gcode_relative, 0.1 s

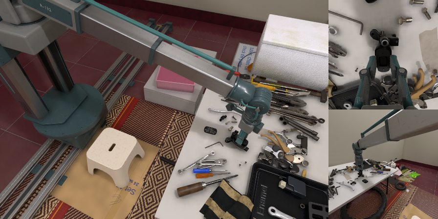R 1010 -23 60, -1 0 -100, 37 93 0, 27. Camera 915 -614 850, -25 59 -77, 92 38 -1

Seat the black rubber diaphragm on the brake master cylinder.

G91 G1 X0.0 Y0.0 Z0.0 A0.0 B0.0 C0.0 S25.6
